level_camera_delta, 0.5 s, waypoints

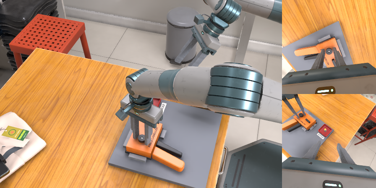R 139 848 948, -53 84 -13, -23 0 97, 70. L -12 937 691, 0 100 0, -83 0 56, 36. Camera 1006, -1 72 69, 100 2 0

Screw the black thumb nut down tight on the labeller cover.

R500500500 L500500501500414500500
